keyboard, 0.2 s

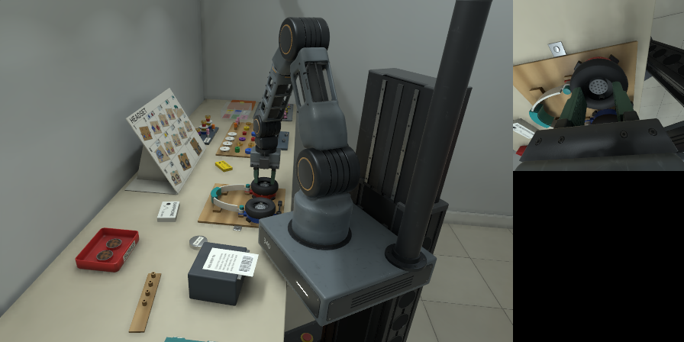R 43 558 1079, 0 100 0, 99 0 -12, 44. Base. Camera 621, 1 44 90, 100 -3 0

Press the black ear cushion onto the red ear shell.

> z6
